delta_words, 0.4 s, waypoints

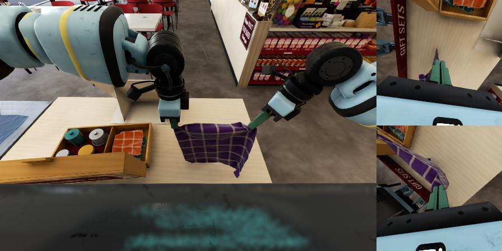R 202 330 267, -38 92 0, 63 27 73, 2. L -43 333 272, 0 100 1, 2 -1 100, 2. Base. Head 0 52. Camera 625, 0 78 62, 100 0 0

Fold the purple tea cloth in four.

R right 4 up 23 near 35 tipaway 0 close 2 L right 2 up 25 near 35 tipaway 0 E499500
